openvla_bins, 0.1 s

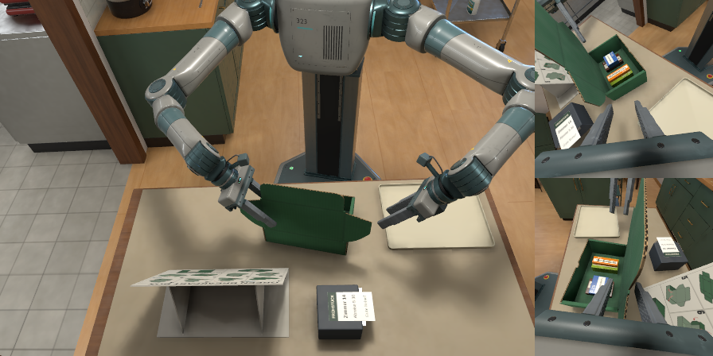R 18 100 1170, 69 57 44, -25 76 -59, 51. L 324 105 1135, -48 42 77, 57 -52 63, 50. Base. Camera 1138, -10 -63 -77

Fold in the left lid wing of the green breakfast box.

128 128 128 128 128 128 101 126 140 118 140 117 114 99 128 128 128
